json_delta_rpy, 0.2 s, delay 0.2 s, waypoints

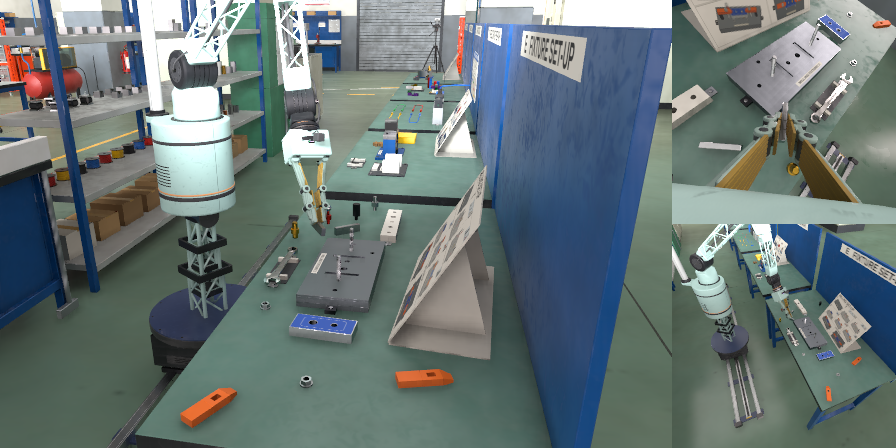R -117 -799 88, -29 -48 -83, -92 38 10, 11. Base. Camera -1095 -1820 586, 67 65 -35, 69 -72 0

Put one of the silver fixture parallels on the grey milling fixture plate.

{"arm": {"position": {"x": -43.4, "y": -55.8, "z": 10.0}, "rotation": {"roll": 6.4, "pitch": -1.7, "yaw": 11.1}, "grip": 0.05}, "base": {"forward": -0.1, "left": 0.0, "turn_left": 0.0}}
